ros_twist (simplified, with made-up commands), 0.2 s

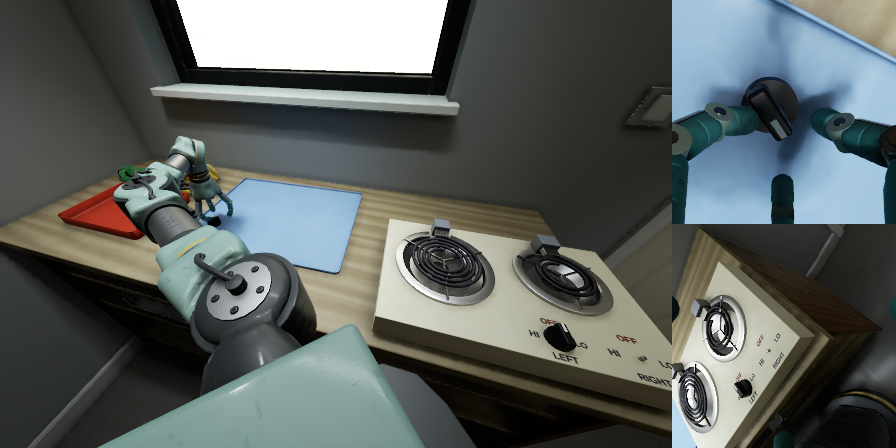R 643 -244 1308, 45 50 -74, -49 -55 -67, 142, tips 0 -82 146, 71 41 146, -71 41 146. L -48 853 1033, -2 11 -99, -24 97 11, 53, tips 0 30 147, 26 -13 145, -39 -24 150. Base. Head 64 40. Camera 62 75 1525, 33 69 -64, 90 -44 0

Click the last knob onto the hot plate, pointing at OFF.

right_twist: {linear: {x: -0.002, y: 0.004, z: 0.002}, angular: {x: 0.00, y: 0.00, z: 0.00}}
right_gripper: {position: 0.142}
right_thumb: {thumb_x: 0.000, thumb_y: 0.000, thumb_z: 0.000}
right_index: {index_x: 0.000, index_y: 0.000, index_z: 0.000}
right_middle: {middle_x: 0.000, middle_y: 0.000, middle_z: 0.000}
left_twist: {linear: {x: -0.004, y: -0.003, z: 0.030}, angular: {x: 0.00, y: 0.00, z: 0.00}}
left_gripper: {position: 0.064}
left_thumb: {thumb_x: 0.000, thumb_y: 0.000, thumb_z: 0.000}
left_index: {index_x: 0.015, index_y: -0.016, index_z: -0.003}
left_middle: {middle_x: 0.021, middle_y: 0.012, middle_z: -0.006}
cmd_vel: {linear: {x: 0.000, y: 0.000}, angular: {z: 0.00}}
head: {pan: 0.00, tilt: 0.00}
